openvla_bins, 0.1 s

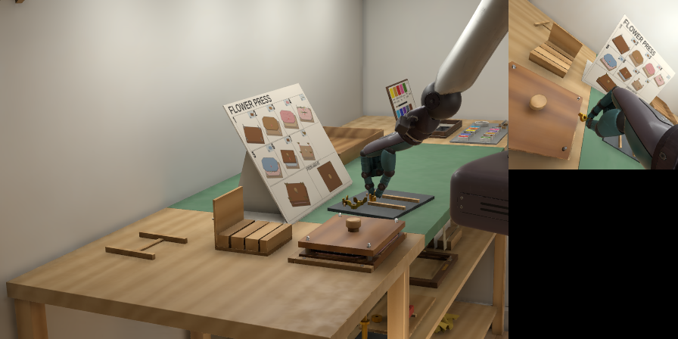R 251 44 1635, -4 96 29, -80 -20 56, 0, tips 15 40 124, 16 54 125, 6 45 63, -10 42 56, -22 42 51. Base. Camera 505, -4 -98 -22

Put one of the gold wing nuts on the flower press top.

123 131 106 127 112 124 1 128 128 128 128 128 128 128 128 128 128 128 128 128 128 128 128 128 128
